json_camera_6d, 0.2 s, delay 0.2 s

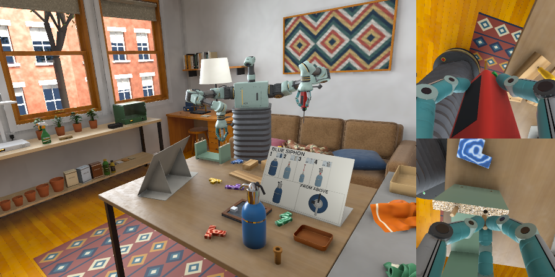R 104 7 1989, 7 97 25, -85 19 -48, 3, tips 0 -11 146, 8 5 146, -8 4 147. L 647 -227 1802, 7 96 26, 10 25 -96, 38, tips 0 24 144, 18 -21 144, -30 -3 144. Base. Camera 705, -7 -96 -26
{"right": {"position": [0.104, 0.007, 1.989], "rotation": [0.514, 0.182, -0.838, -0.855, 0.187, -0.484], "gripper": 0.003, "thumb": [0.000, -0.011, 0.146], "index": [0.008, 0.005, 0.146], "middle": [-0.008, 0.004, 0.147]}, "left": {"position": [0.647, -0.227, 1.802], "rotation": [0.992, -0.095, 0.078, 0.100, 0.250, -0.963], "gripper": 0.038, "thumb": [0.000, 0.024, 0.144], "index": [0.018, -0.021, 0.144], "middle": [-0.030, -0.003, 0.144]}, "base": [0.000, 0.000, 0.000]}

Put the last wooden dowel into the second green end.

{"right": {"position": [0.102, 0.015, 1.991], "rotation": [0.515, 0.189, -0.836, -0.855, 0.191, -0.483], "gripper": 0.000, "thumb": [0.000, -0.005, 0.144], "index": [0.000, 0.000, 0.142], "middle": [0.000, 0.000, 0.142]}, "left": {"position": [0.646, -0.228, 1.801], "rotation": [0.992, -0.095, 0.079, 0.100, 0.250, -0.963], "gripper": 0.023, "thumb": [0.000, -0.012, 0.120], "index": [-0.023, 0.009, 0.104], "middle": [0.021, 0.014, 0.102]}, "base": [0.000, 0.000, 0.000]}
